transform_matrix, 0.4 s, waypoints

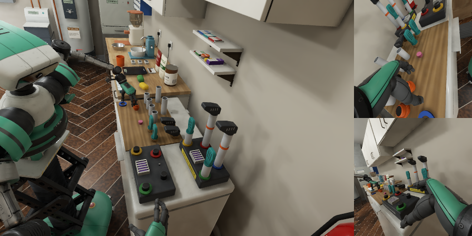R 516 -286 178, -35 82 -45, 71 55 45, 96, tips 15 -12 123, 21 106 124, 4 106 125, -13 107 122, -28 104 102. L 284 526 88, 0 0 -100, -86 51 0, 75, tips 15 -1 124, 24 -91 125, 6 -92 125, -10 -40 66, -21 -39 60. Base. Camera 551 -627 857, 6 80 -60, 99 2 12
right matrix: -0.611 0.709 -0.352 0.516 0.159 0.545 0.823 -0.286 0.776 0.447 -0.446 0.178; gripper: 0.096; thumb: 0.015 -0.012 0.123; index: 0.021 0.106 0.124; middle: 0.004 0.106 0.125; ring: -0.013 0.107 0.122; little: -0.028 0.104 0.102
left matrix: -0.507 -0.862 0.000 0.284 -0.862 0.507 0.002 0.526 -0.001 0.001 -1.000 0.088; gripper: 0.075; thumb: 0.015 -0.001 0.124; index: 0.024 -0.091 0.125; middle: 0.006 -0.092 0.125; ring: -0.010 -0.040 0.066; little: -0.021 -0.039 0.060
base: 0.000 0.000 0.000

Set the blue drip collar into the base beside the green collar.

right matrix: -0.611 0.709 -0.352 0.516 0.159 0.545 0.823 -0.286 0.775 0.447 -0.446 0.178
left matrix: -0.495 -0.869 -0.001 0.227 -0.869 0.495 -0.001 0.602 0.001 0.001 -1.000 0.052; index: 0.024 -0.092 0.125; little: -0.021 -0.039 0.059
